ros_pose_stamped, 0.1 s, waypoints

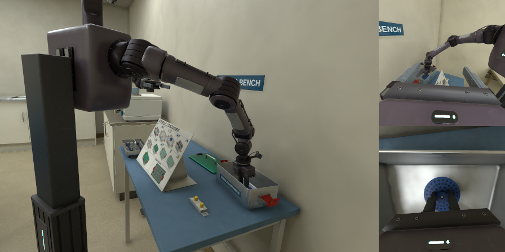R 503 -480 24, 13 -8 -99, -50 -86 0, 27. L 463 46 470, -22 -97 -7, -98 22 3, 110. Base. Camera -399 -741 506, 81 54 -22, 56 -82 6
right_pose: {position: {x: 0.5029, y: -0.4798, z: 0.0235}, orientation: {x: 0.962, y: -0.261, z: 0.072, w: 0.021}}
right_gripper: {position: 0.0272}
left_pose: {position: {x: 0.4627, y: 0.0460, z: 0.4697}, orientation: {x: 0.466, y: -0.563, z: 0.418, w: 0.540}}
left_gripper: {position: 0.1100}
base: {forward: 0.0000, left: 0.0000, turn_left: 0.000}

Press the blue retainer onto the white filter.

right_pose: {position: {x: 0.5017, y: -0.4780, z: 0.0091}, orientation: {x: 0.963, y: -0.258, z: 0.069, w: 0.016}}
right_gripper: {position: 0.0000}
left_pose: {position: {x: 0.4648, y: 0.0450, z: 0.4692}, orientation: {x: 0.467, y: -0.563, z: 0.417, w: 0.540}}
base: {forward: -0.0001, left: 0.0006, turn_left: 0.000}
